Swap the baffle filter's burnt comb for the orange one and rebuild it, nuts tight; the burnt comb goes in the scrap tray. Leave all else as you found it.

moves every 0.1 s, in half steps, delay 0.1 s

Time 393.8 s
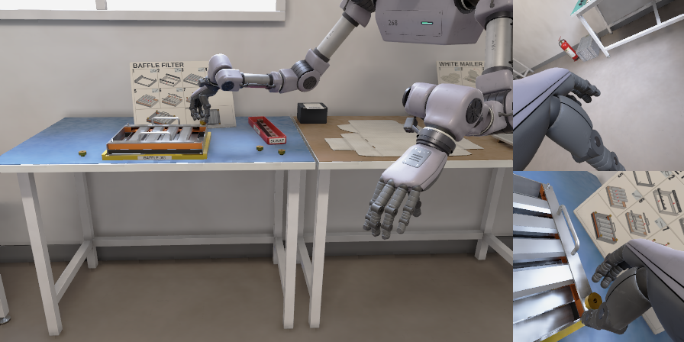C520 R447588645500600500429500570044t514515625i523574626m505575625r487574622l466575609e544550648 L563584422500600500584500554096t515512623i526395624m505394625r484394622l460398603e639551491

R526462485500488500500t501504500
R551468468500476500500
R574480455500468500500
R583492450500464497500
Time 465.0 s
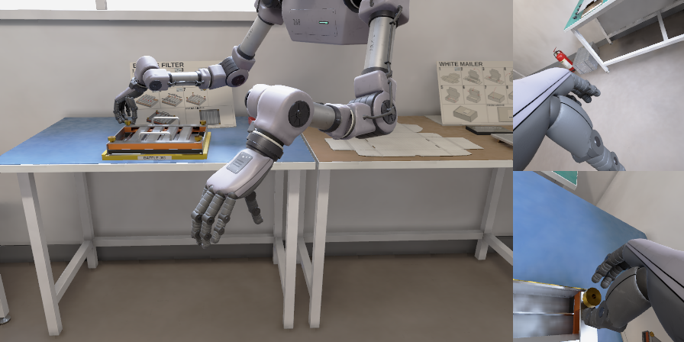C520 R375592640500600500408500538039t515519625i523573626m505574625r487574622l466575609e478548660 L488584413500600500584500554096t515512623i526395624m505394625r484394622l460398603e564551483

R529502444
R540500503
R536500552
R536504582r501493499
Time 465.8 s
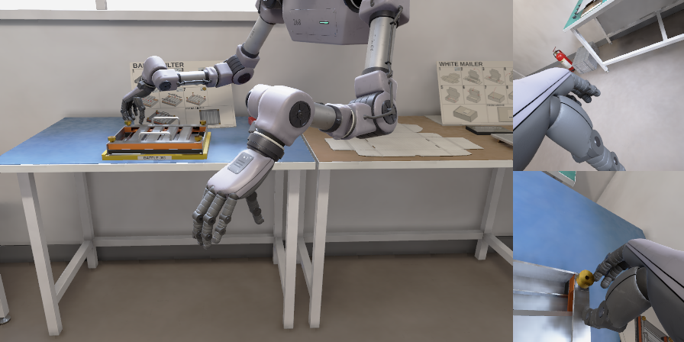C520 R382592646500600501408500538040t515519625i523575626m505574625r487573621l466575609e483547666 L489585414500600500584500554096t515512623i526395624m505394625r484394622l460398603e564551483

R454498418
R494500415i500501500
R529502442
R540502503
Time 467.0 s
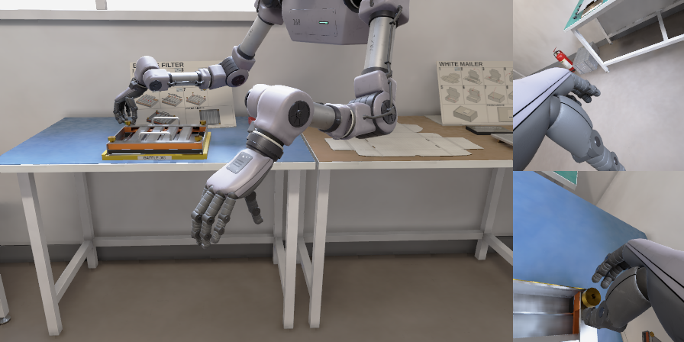C520 R375592641500600500408500538039t515519625i523574625m505574625r487574622l466575609e478548660 L488584413500600500584500554096t515512623i526395624m505394625r484394622l460398603e564551483

R495502474i500501500
hold
hold
hold
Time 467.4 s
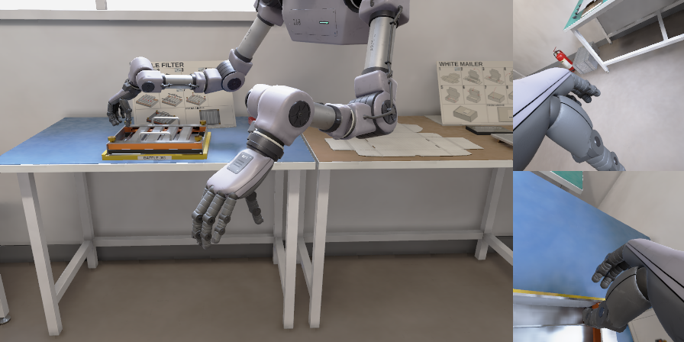C520 R374592635500600500408500539040t515519625i523574625m505574626r487575622l466575609e475551649 L488584414500600500584500554096t515512623i526395624m505394625r484394622l460398603e564551483

hold
R500500500
hold
R500498497
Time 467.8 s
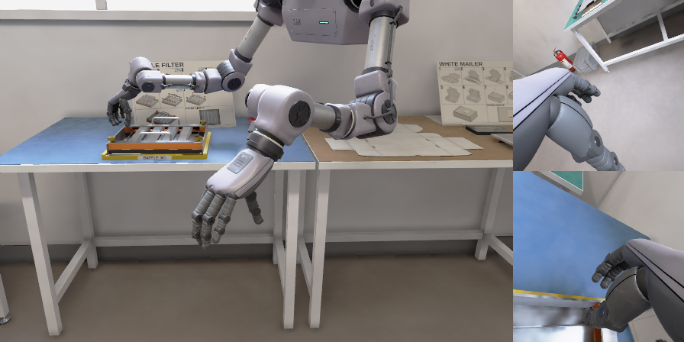C520 R373592635500600500408500539040t515519625i523574625m505574626r487575622l466575609e475551649 L488584413500600500584500554096t515512623i526395624m505394625r484394622l460398603e564551483

hold
hold
hold
R519500482
R537500470
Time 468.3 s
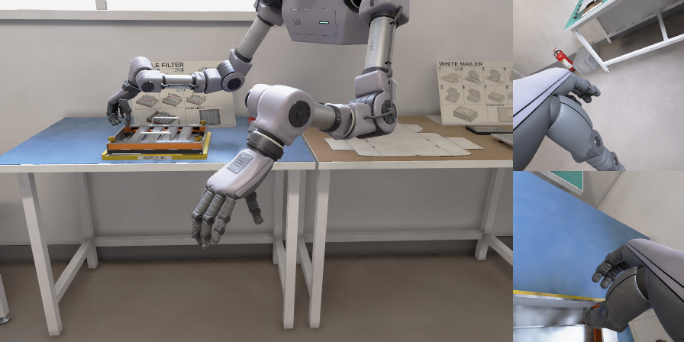C520 R373592634500600500408500539040t515519625i523574625m505574626r487575622l466575609e475551649 L488584413500600500584500554096t515512623i526395624m505394625r484394622l460398603e564551483

R543504500
R537502548
R536504582
R533504582r501489498
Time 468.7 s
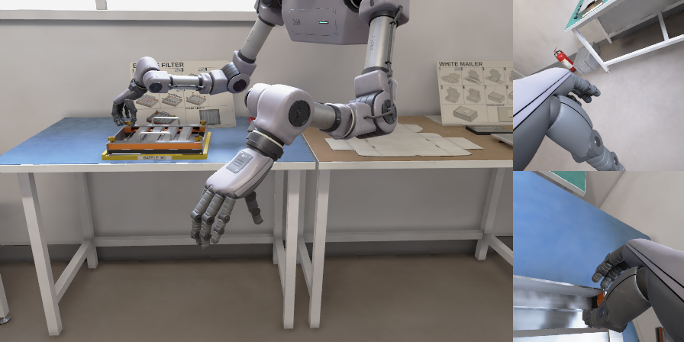C520 R380591634499600500407499538040t515520625i523574625m505574626r486583623l466575609e481552654 L488583412500600500584500554096t515512623i526395624m505394625r484394622l460398603e564551483

R504506555m500491498r500496499
R464504518i499491500m500497499r500499500
R443498460i500497500r500501500
R454498418m500501500
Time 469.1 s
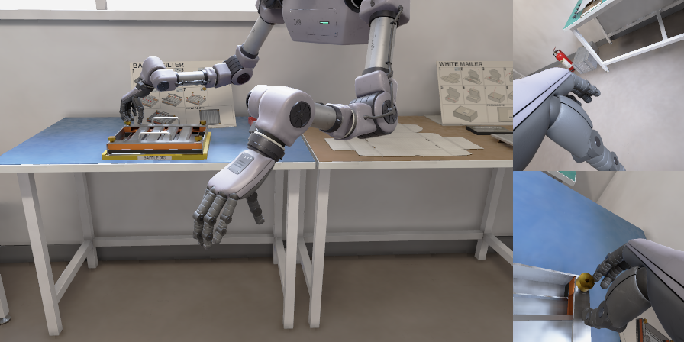C520 R380592646500600500408500538040t515519625i523575626m505574625r487573621l466575609e480547664 L489584414500600500584500554096t515512623i526395624m505394625r484394622l460398603e564551483

R495500416r500501500
R531502446
R539502504
R536500552
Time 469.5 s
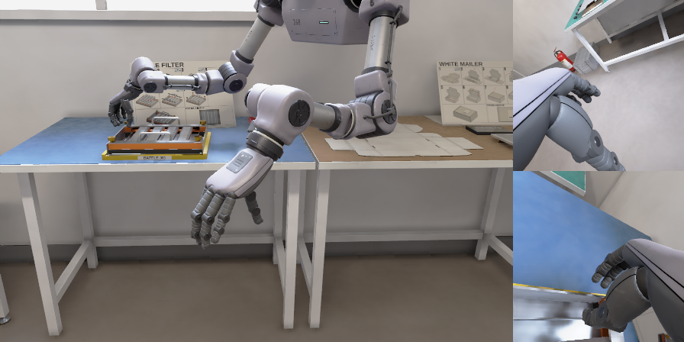C520 R377592631500600500408500539040t515520625i523574626m505574625r487575622l466575609e478553648 L488584413500600500584500554096t515512623i526395624m505394625r484394622l460398603e564551483

R536502582r500494499
R534504581r501490499
R502506557m500491499
R468504523i499491499m500496499r500499500
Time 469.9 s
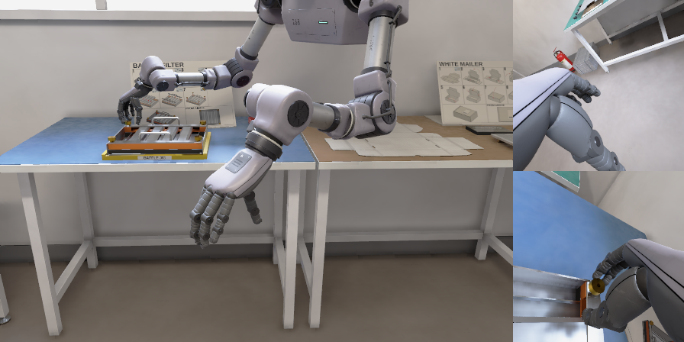C520 R383591642499600500407499538045t515520625i524582626m505577626r487574621l466575609e483548664 L488584413500600500584500554096t515512623i526395624m505394625r484394622l460398603e564551483

R458498486m500499500r500501500
R477498468i500499500
R497502478i500501500m500501500
R502502491
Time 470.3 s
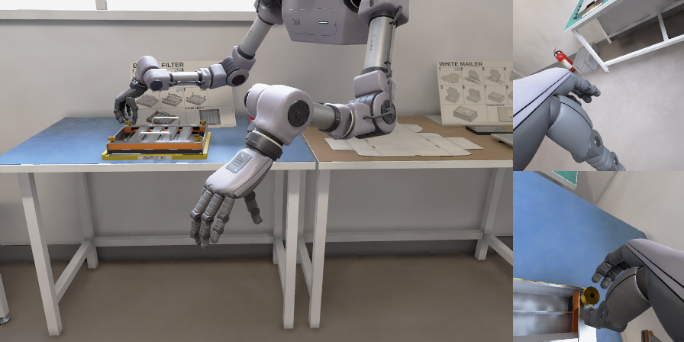C520 R377592642500600500408500538039t515519625i523573625m505574625r487574621l466575609e479548660 L488584413500600500584500554096t515512623i526395624m505394625r484394622l460398603e564551483

R500500500
hold
hold
hold
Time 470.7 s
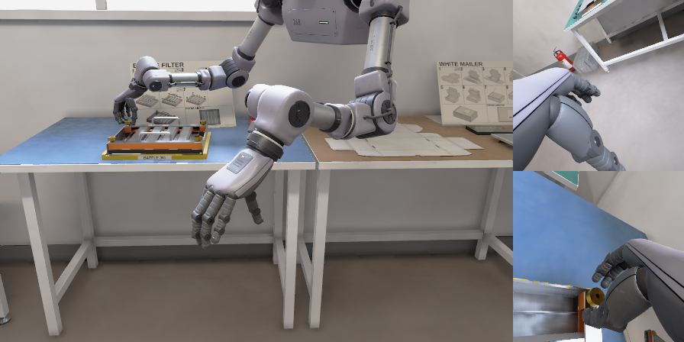C520 R377592641500600500408500539040t515520625i523574625m505575625r487574621l466575609e478549658 L488584413500600500584500554096t515512623i526395624m505394625r484394622l460398603e564551483

R500500503
hold
R500500503
hold
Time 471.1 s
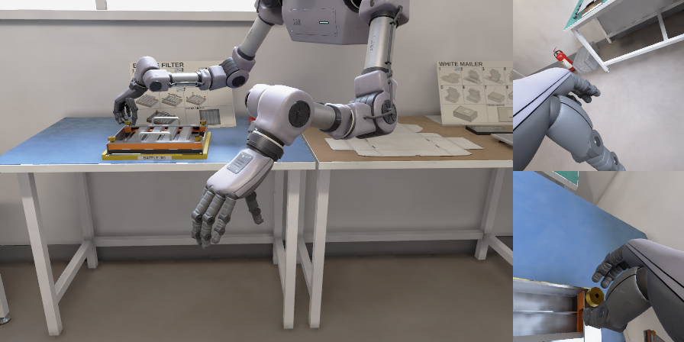C520 R377592642500600500408500539040t515520625i523574625m505575625r487574621l466575609e478549659 L488584413500600500584500554096t515512623i526395624m505394625r484394622l460398603e564551483

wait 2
Rt500504500i500497500m500497500r500497500l501497500
Rt500506500i500495500m500495500r500495500l501495500
hold
Rt500505500i500495500m500495500r500496500l501495500
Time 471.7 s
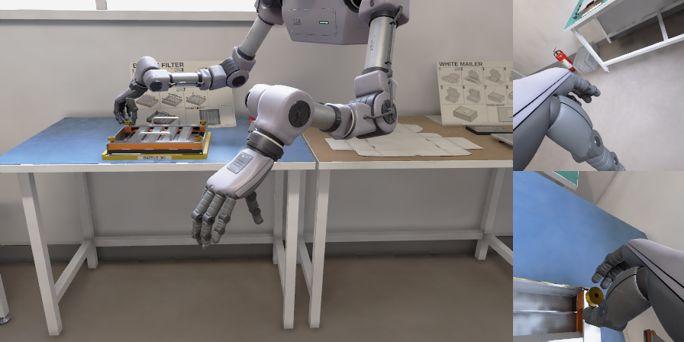C520 R377592642500600500408500539034t515523625i523572625m505572625r487572621l467572609e478549659 L488584413500600500584500554096t515512623i526395624m505394625r484394622l460398603e564551483

Rt500505500i500495500m500495500r500496500l501495500
Rt500505500i500495500m500495500r500496500l501495500
Rt501500500i500495500m500495500r500496500l501495500
Rt500499499i500495500m500495500r500496500l501495500
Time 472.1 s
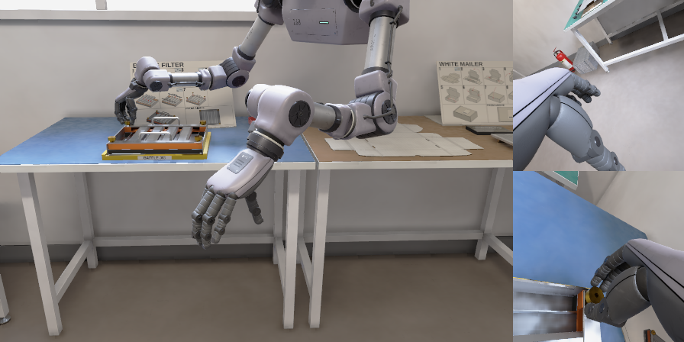C520 R377592642500600500408500539024t515527625i522566625m505566625r487566621l468566609e479549659 L488584413500600500584500554096t515512623i526395624m505394625r484394622l460398603e564551483

Ri500495500m500495500r500496500l501495500
Rt500502500i500499500m500499500r500495500l501495500
Rt502518496i499493498m500497499r500495500
Rt504533488i499486494m500494496
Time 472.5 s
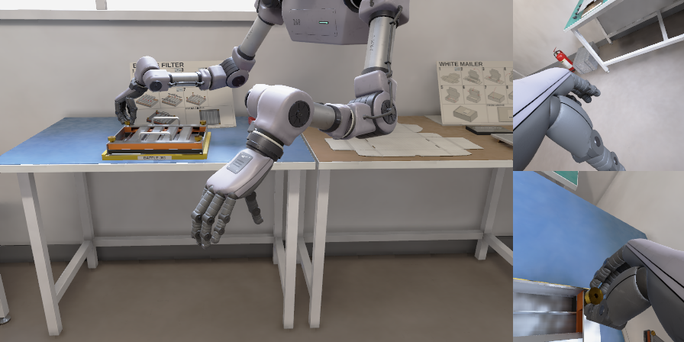C520 R377592642500600500408500539022t515526624i522562626m505562626r488561621l469560609e478549659 L488584413500600500584500554096t515512623i526395624m505394625r484394622l460398603e564551483

Rt505541480i498479491m500489495
Rt505539481m500489495
R499498502500508500500i498477491m500487495r500498500l500499500
R498498503500522500500i498477490
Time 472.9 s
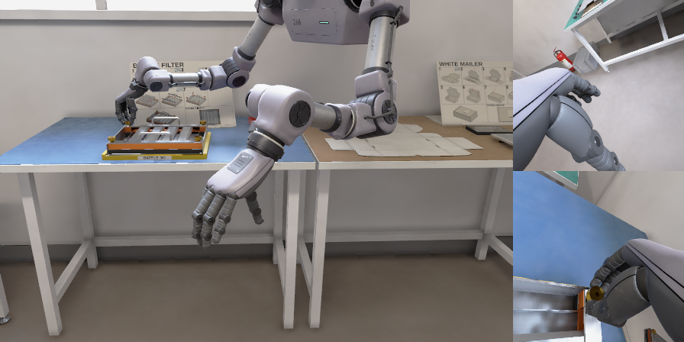C520 R378592642500600500408500539017t515531624i522563625m505562625r488558621l470558609e479549659 L488584413500600500584500554096t515512623i526395624m505394625r484394622l460398603e564551483

R498500503500532500500
R499500504500534500500
R499498504501536498500
R501500506501536498500
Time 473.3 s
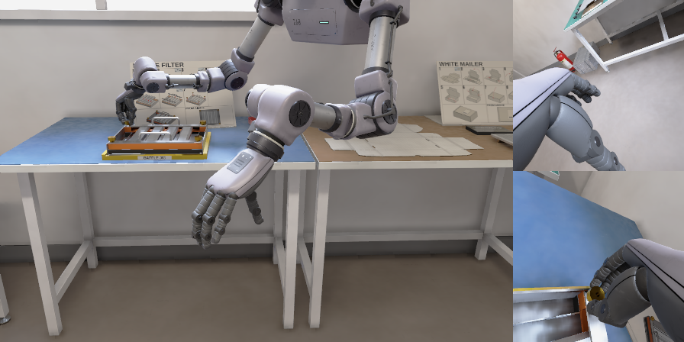C520 R378592641500600499417500556016t513531624i522562625m505563625r488556621l470557609e477550653 L488584413500600500584500554096t515512623i526395624m505394625r484394622l460398603e564551483

R501500506503536500500
R501498506503538500500
R501498506501538498500
R501500506501536498500t511537482i498478491m500486493
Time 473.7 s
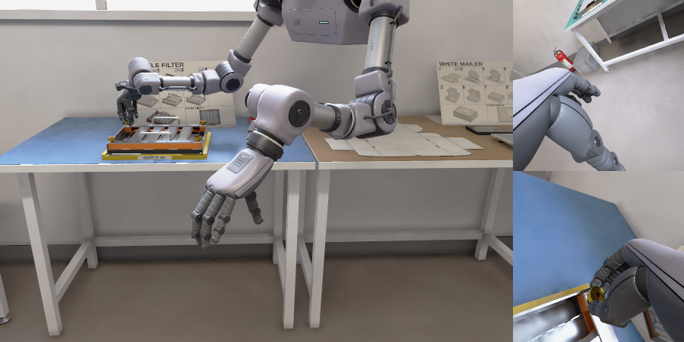C520 R377592641500600500434500575016t511531623i522562625m505563626r488556621l470557609e473551645 L488584413500600500584500554096t515512623i526395624m505394625r484394622l460398603e564551483

R502500507501532498500
R504498505500524500500
R504498505500516500500
R504500505501514498500t512538482
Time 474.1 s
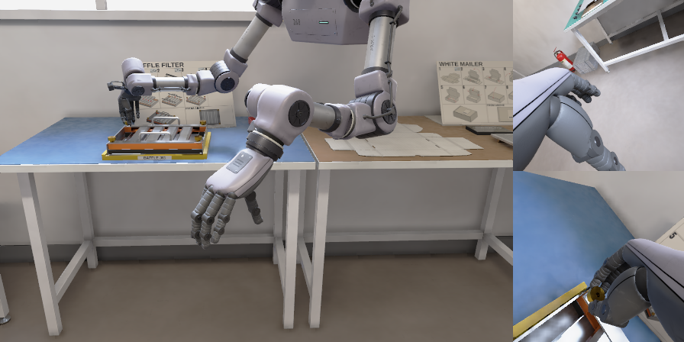C520 R377592641500600499451500587016t511531623i522562625m505563625r488556621l470557609e470550639 L488584413500600500584500554096t515512623i526395624m505394625r484394622l460398603e564551483

R502500504501514498500
R502500504501514498500
R504498505500514500500
R504498505500514500500
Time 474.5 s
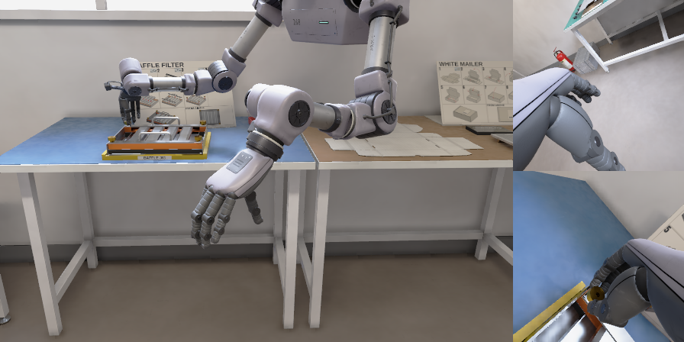C520 R377592641500600500459500591016t513531624i522562625m505563625r488556621l470557609e468550637 L488584413500600500584500554096t515512623i526395624m505394625r484394622l460398603e564551483

R502500504501514498500
R502500504501514498500
R502500504500514500500
R504500505500514500500
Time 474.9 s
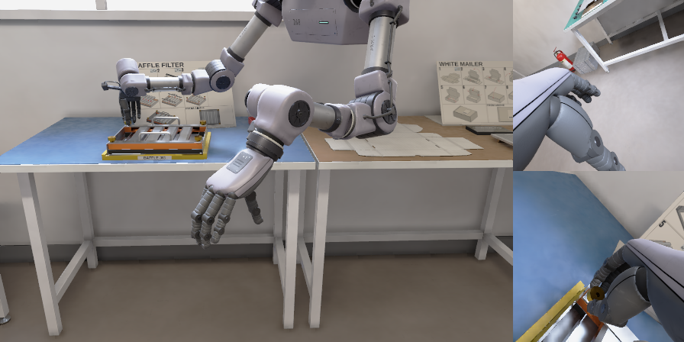C520 R377592642500600500468500595016t513531624i522562625m505563625r488556621l470557609e466549634 L488584413500600500584500554096t515512623i526395624m505394625r484394622l460398603e564551483

R504500505501514498500t512538481
R502500501500498500500
hold
hold
